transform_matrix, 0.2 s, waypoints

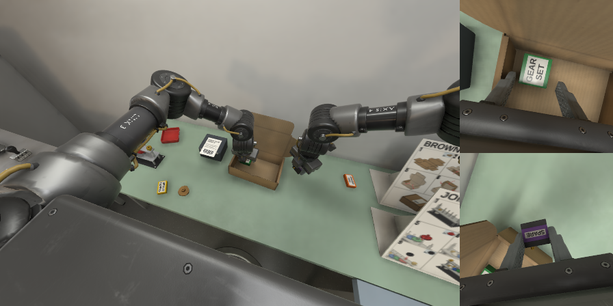R 557 -151 112, 21 -10 -97, -72 -69 -9, 39. L 584 82 58, 39 -4 -92, -10 -100 0, 68. Base. Camera 124 22 664, 60 19 -78, 30 -95 0
right matrix: 0.666 -0.715 0.212 0.557 -0.713 -0.694 -0.099 -0.151 0.218 -0.085 -0.972 0.112; gripper: 0.039
left matrix: 0.914 -0.096 0.394 0.584 -0.088 -0.995 -0.037 0.082 0.395 -0.001 -0.919 0.058; gripper: 0.068
base: 0.000 0.000 0.000

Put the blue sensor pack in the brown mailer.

right matrix: 0.851 -0.402 0.339 0.565 -0.403 -0.913 -0.070 -0.096 0.338 -0.077 -0.938 0.112; gripper: 0.029
left matrix: 0.920 -0.061 0.387 0.584 -0.055 -0.998 -0.026 0.098 0.388 0.003 -0.922 0.105
